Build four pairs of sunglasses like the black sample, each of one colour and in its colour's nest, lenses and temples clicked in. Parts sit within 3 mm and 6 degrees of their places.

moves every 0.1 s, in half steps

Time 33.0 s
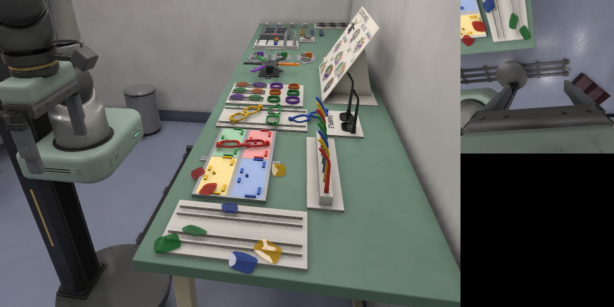C531 R429570375500600500482500402110e404483457

R500500500500500500460
R504502505500502500460
R515508513500506500460
R531516530500512500464
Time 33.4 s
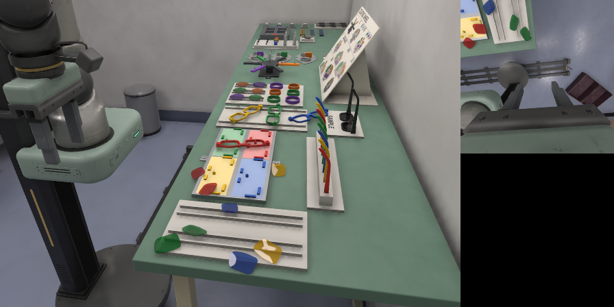C531 R432572377500600500479500402044e404483457

R548524546498518501500
R560530558498524501500
R567534564498528501500
R570536567498530501500
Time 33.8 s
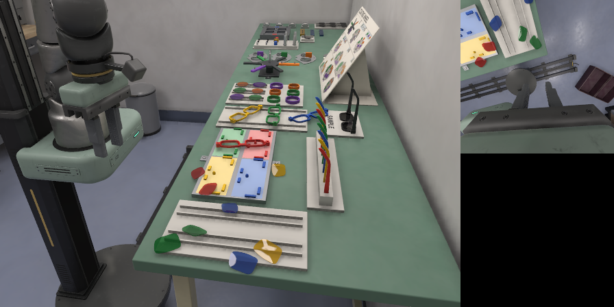C531 R446579390499600498460498408034e404483461

R571536568497530499500
R571536568497530499500
R570536571500530500500
R569536572500530500500
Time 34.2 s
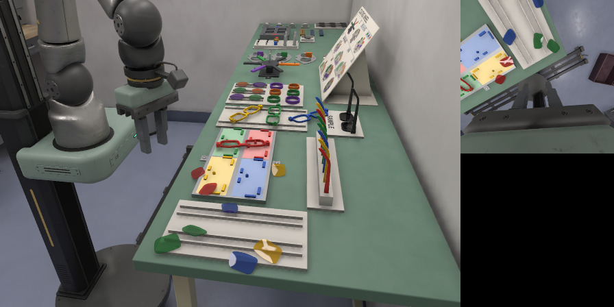C531 R462587405498600497440497420034e407483463

R565536574497530499500
R562538577497530499500
R559538581499530498500
R555536580499530498500
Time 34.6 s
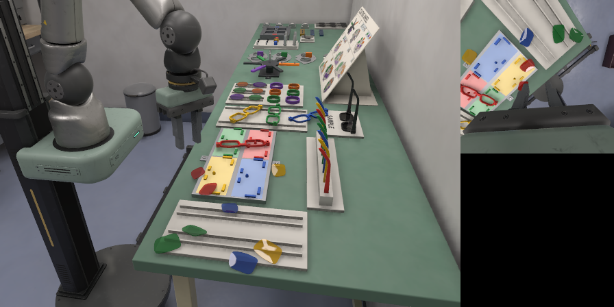C531 R474594420498600496425496434034e414484465

R550536585497530499500
R548536586497530499500
R548536586499528498500
R548536586499530498500
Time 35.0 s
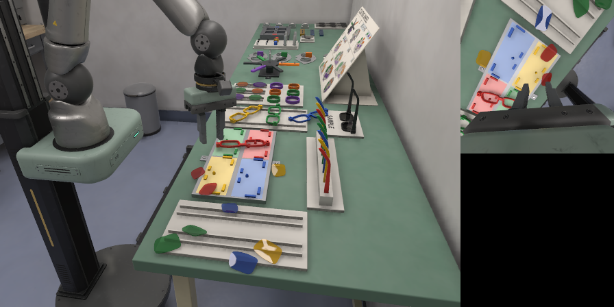C531 R487604442497600495411495455034e422486468

R549538587497530499500
R547538588497530499500
R547536586499530498500
R544534581499528498500
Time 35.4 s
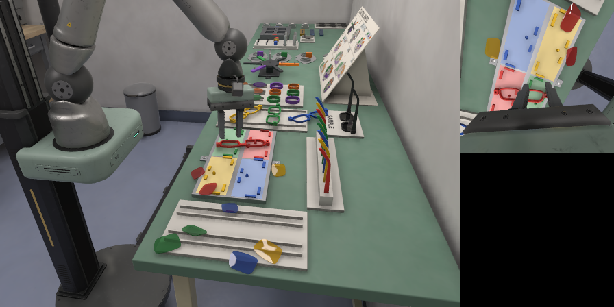C531 R497612461496600494403495477034e434490475

R543532575497526499500
R534524559497520499500
R520516539499512498500
R509508520501506497500
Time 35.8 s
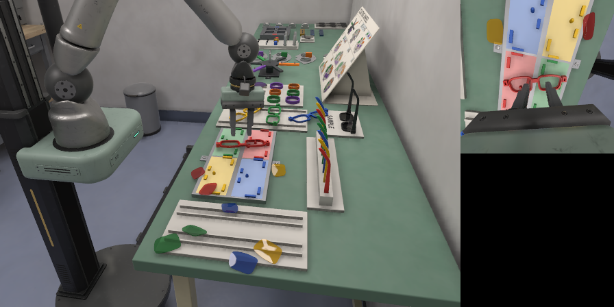C531 R504617473496600492401495490034e441495482

hold
hold
R500502500500500500500
R502510499
R503520501500502500500
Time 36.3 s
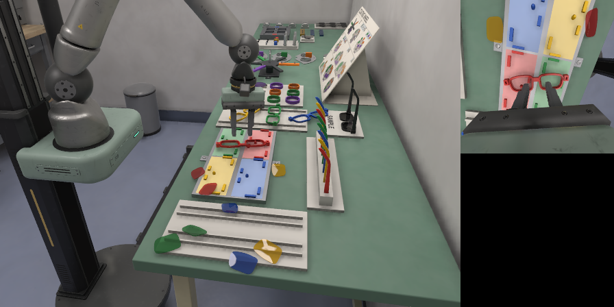C531 R504618473496600493401496490034e442495482

R503528501
R503530501
R502524499
R500514500
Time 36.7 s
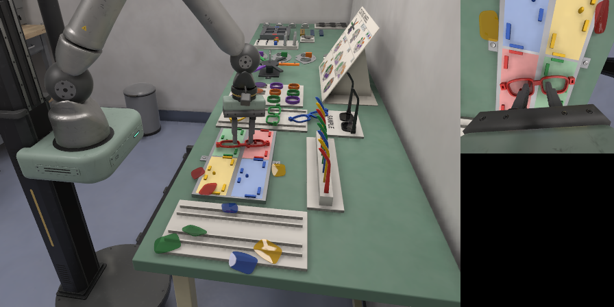C531 R505624473496600493401496491034e446498483

hold
R499502498
hold
hold
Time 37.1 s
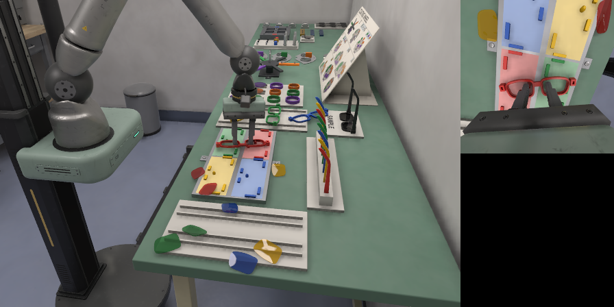C531 R505625473496600493400496491034e447498483

R500500500500500500484
hold
hold
hold
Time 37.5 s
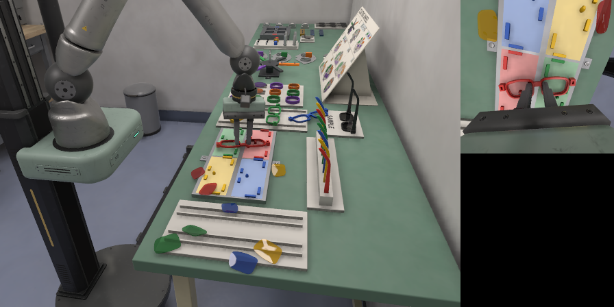C531 R505624473496600493400496491022e447498483

hold
hold
R500486500
R503474501500494500500
R510474502503472501500
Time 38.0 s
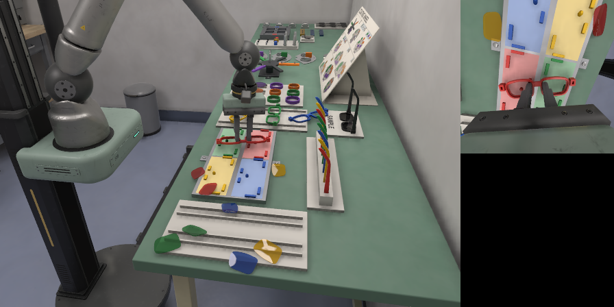C531 R505621473497600493401496486022e445497483

R518482505505448502500
R525492506505430502500
R528500507505418502500
R529504506507414501500
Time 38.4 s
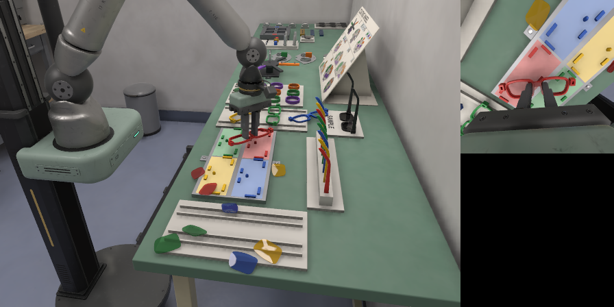C531 R511620475498600496424496435022e446498478

R528502507507416501500
R528502507504420500500
R523502507504428498500
R517502503504448498500
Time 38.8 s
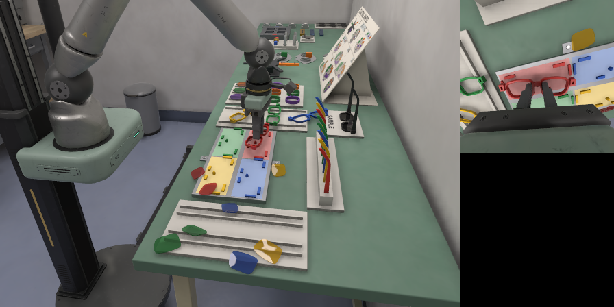C531 R516620476500600499467499406022e449500471

R510500502502468499500
R505500502500484500500
hold
hold
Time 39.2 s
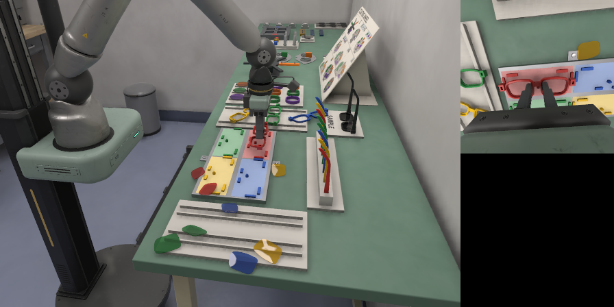C531 R517620476500600499482499402021e450501470

R499508498501500502500
R499516498
R499522498
R497522499500498500500
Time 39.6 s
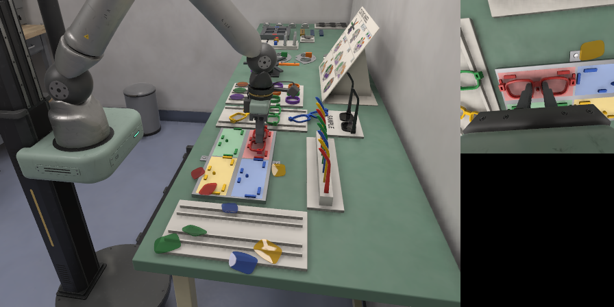C531 R517624476499600500483500402021e452502469

R500516500
R500510500
R500504500
R500502500500500500510
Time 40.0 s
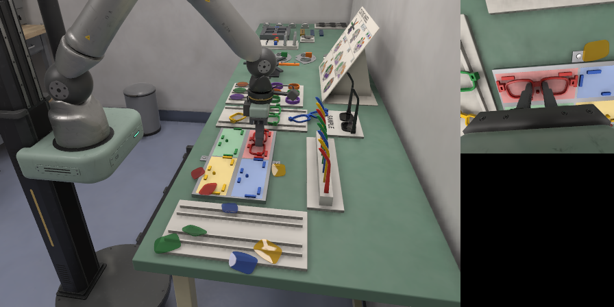C531 R517626476499600500483500401022e453503469

hold
hold
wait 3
R500486500
R503472505
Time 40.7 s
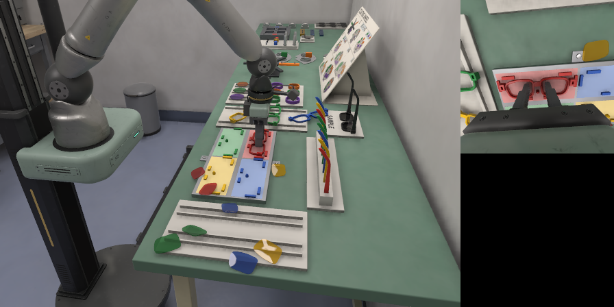C531 R517625476499600500483500401031e453503469

R511464533
R520468561500502500503
R528480584
R532492598
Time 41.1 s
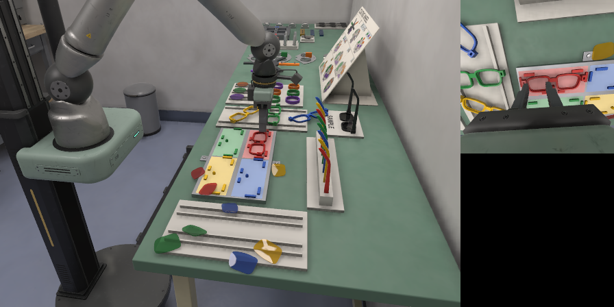C531 R521618488500600500483500402034e452502475

R535498605
R535500605502500499500
R532502598
R530500588
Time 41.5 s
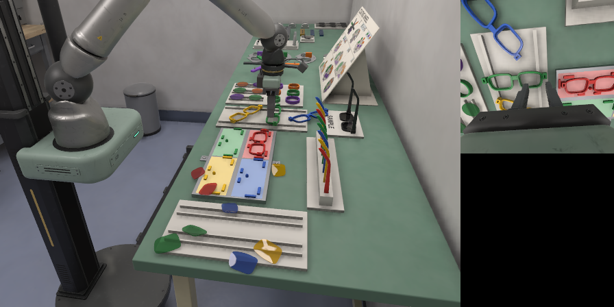C531 R528618508500600500482500402034e458508486

R520500563
R513500538
R508500516
R503500505
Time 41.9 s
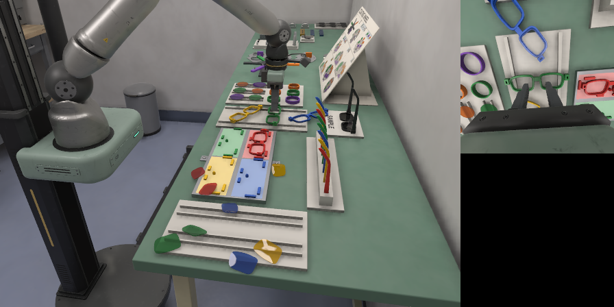C531 R532618520500600500482500402034e461512491

R500500500500502500500
hold
hold
R499510498
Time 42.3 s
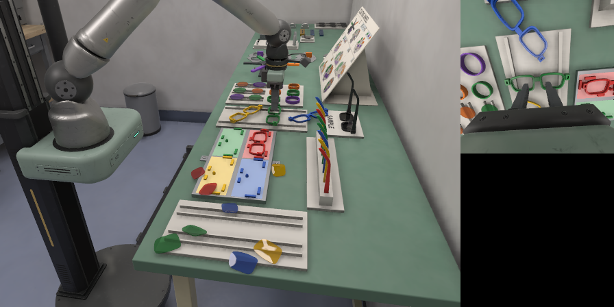C531 R532618521500600500482500402034e461512491

R500520500
R500526500
R500528500
R500522500
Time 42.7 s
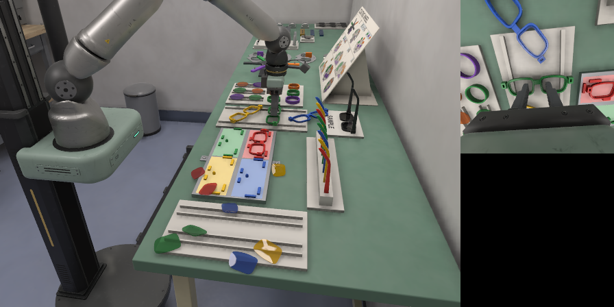C531 R532622520500600500482500402034e463514491

R500512500
R500506500
R500502500
hold
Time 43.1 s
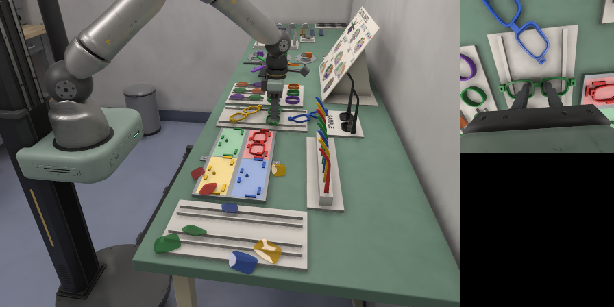C531 R532625521500600500482500402034e464515492

hold
R500500500499500498484
hold
R500500500500500500500
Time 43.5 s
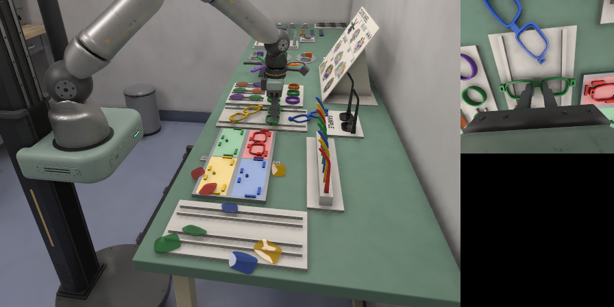C531 R532624520501600500482500402021e463515492

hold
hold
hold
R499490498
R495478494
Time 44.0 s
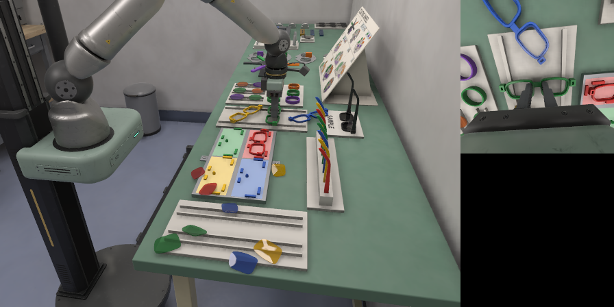C531 R532625520500600500482500402022e463514491

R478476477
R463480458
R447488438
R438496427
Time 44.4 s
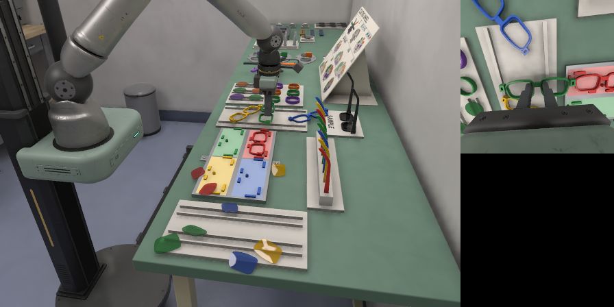C531 R526620514501600500482500402022e456507486

R433500423
R433502423500500500500
R433502423
R433500423
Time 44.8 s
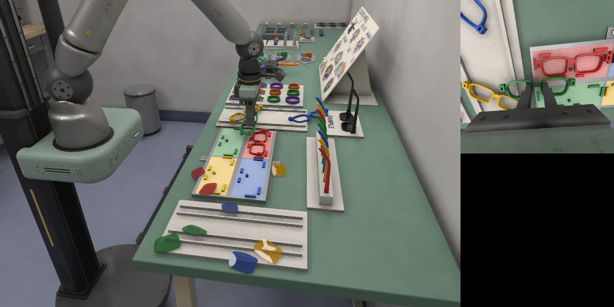C531 R511620497501600500482501402022e446498478

R439500429
R445502439
R460502457
R477500473
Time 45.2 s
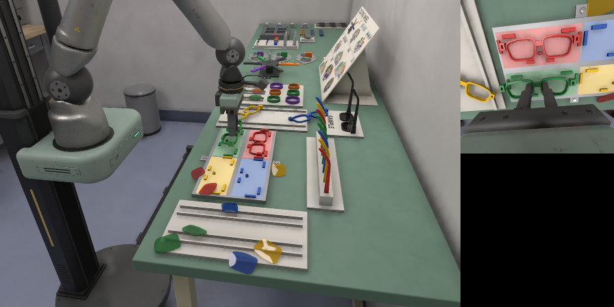C531 R497620481501600500482501402022e439493473

R490500489
hold
R500500500
R500500500499500498500
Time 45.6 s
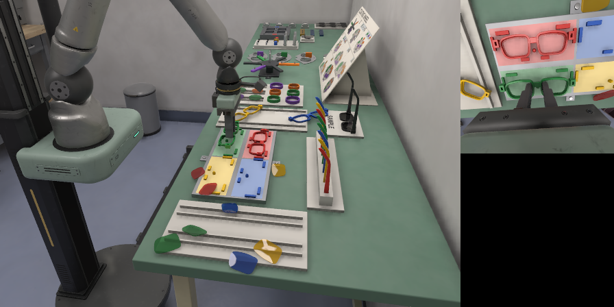C531 R496620480501600500482500402022e438492472

hold
hold
R502506499
R504514498
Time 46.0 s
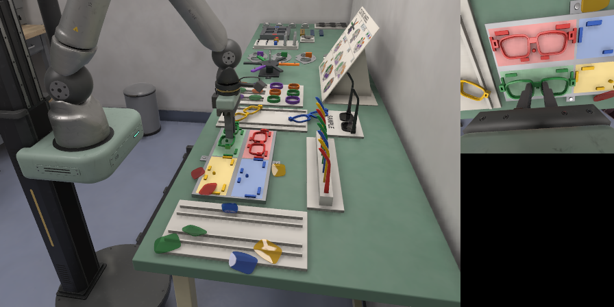C531 R496621480501600500482500402022e438493473

R504520498
R502520499
R500516500
R500510500
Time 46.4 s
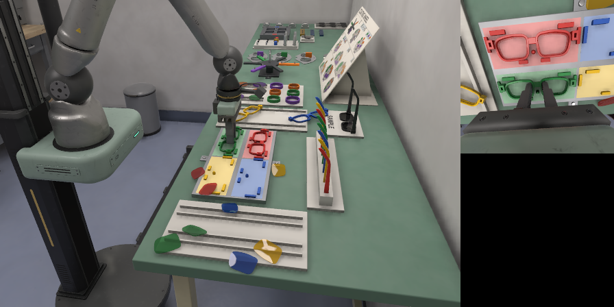C531 R497625479501600500482500402022e441494472

R500504500
R500502500500500500510
hold
hold
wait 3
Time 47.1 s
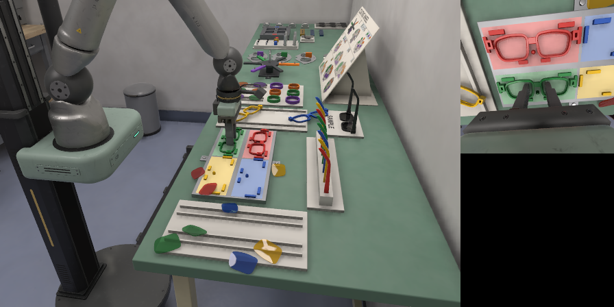C531 R497626479501600500482500402032e442495473

R501488502500498500500
R506476504500494500500
R525472517500474500500
R550478532498450501503
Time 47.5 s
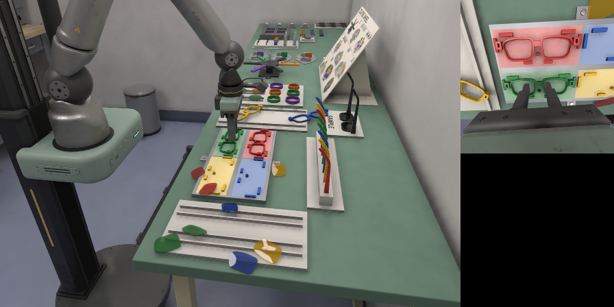C531 R499621481502600500491500400032e440494472

R569488545498432501500
R580496553500422500500e554536488
R584500554500418500500
R584500554500418500500
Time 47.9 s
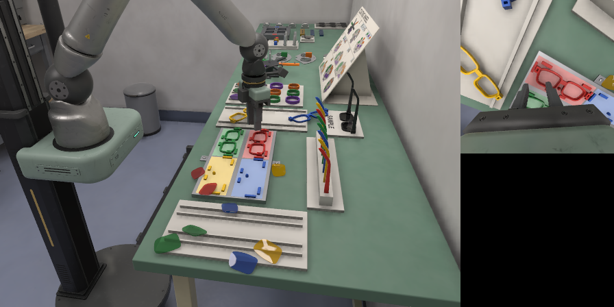C531 R516620492501600500547499412035e451501471

R585500555500418500500
R585500555500418500500
R583500556500418500500
R583500556500416500500
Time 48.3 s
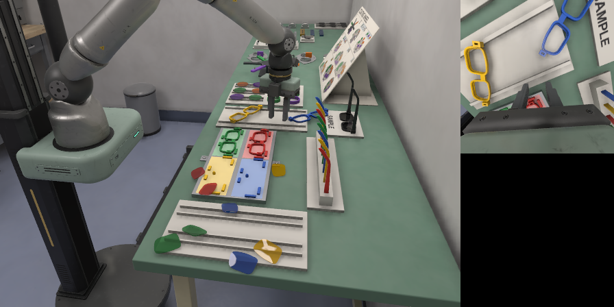C531 R535620504500600500590500457035e465515471

R584502554499416498500
R584502554499418498500
R577500552500424500500
R569500545502434499500
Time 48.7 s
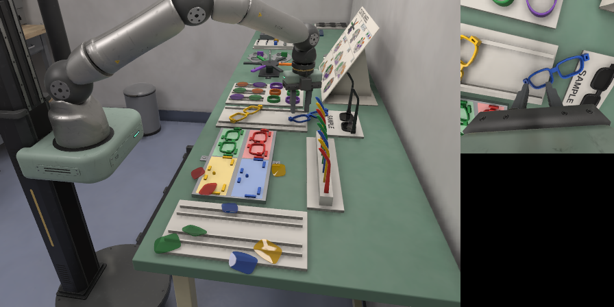C531 R554620516499600500598501519035e477533477

R550500532501452497500
R531500519499470498500
R513498509500486500500
hold
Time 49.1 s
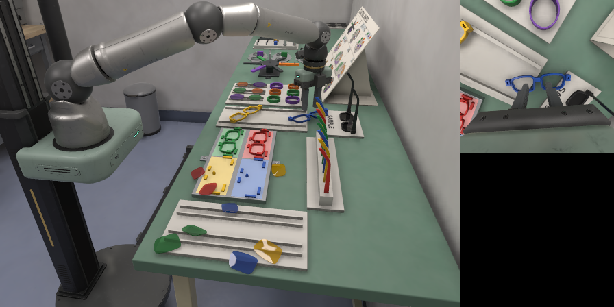C531 R561620521499600500590501543035e481543483

hold
hold
R502510499
R502520499499500498500
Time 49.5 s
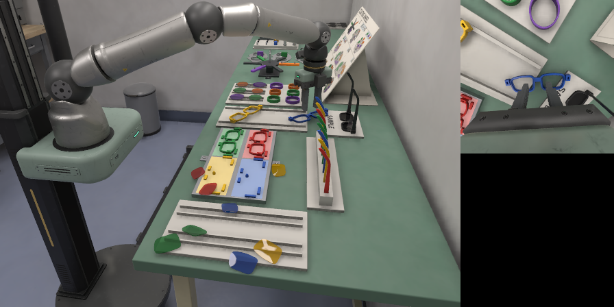C531 R561620521500600500590500543035e482544482

R502526499
R500526500
R500522500
R500514500
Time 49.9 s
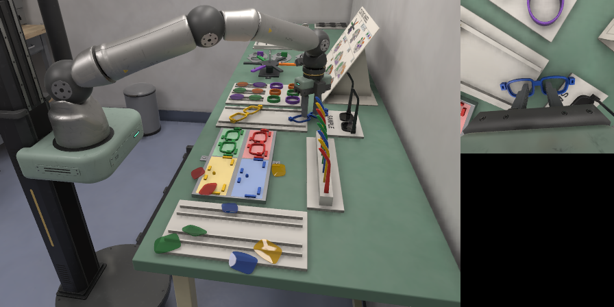C531 R561626521500600500590500543035e482546482

hold
hold
hold
R500500500502500499484
hold
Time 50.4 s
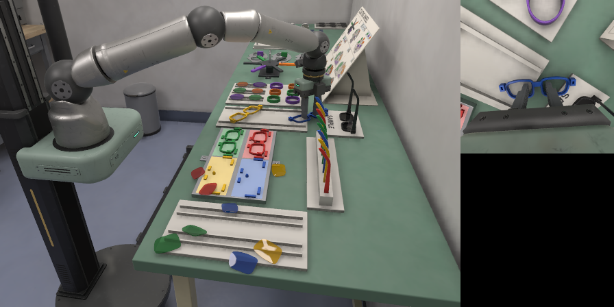C531 R561627521500600500590500543035e482546482

R500500500500500500500
hold
hold
R500500500500500500497
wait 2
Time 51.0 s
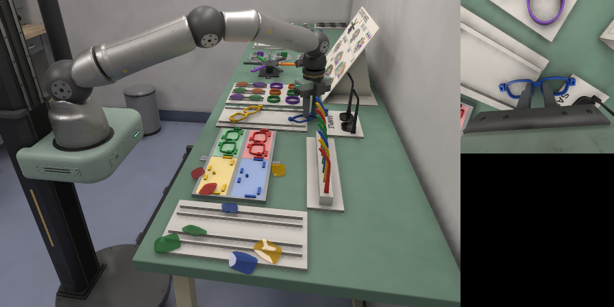C531 R561627521501600500590499543022e482546482

R500486500
R497472497500502500500
R483458482500514500500
R467456462500528500500
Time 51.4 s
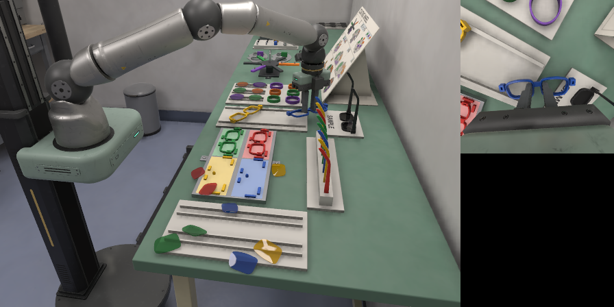C531 R560621519501600500592499539022e481540480

R448466440500544500500
R433486427501556502500
R427496419501560502500
R427500419500560500500
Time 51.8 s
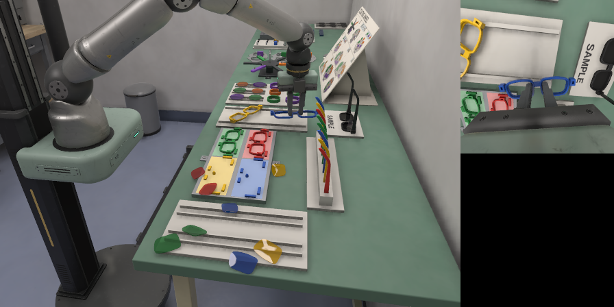C531 R544617502501600500600499494022e470522469

R427500419500560500500
R429500418501562502500
R435500416501564502500
R440500413499564503500
